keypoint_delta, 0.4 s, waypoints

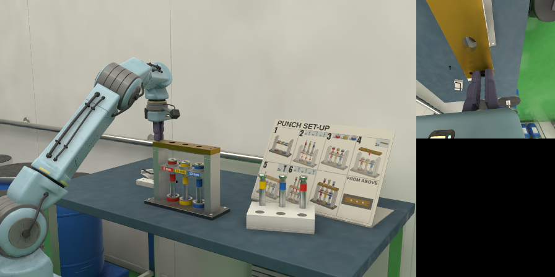R -166 270 1487, 0 100 1, -56 0 -83, 8. Base. Camera 497, 0 18 98, 100 0 0

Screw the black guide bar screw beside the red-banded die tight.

R499501504504500478495500519 B500500500
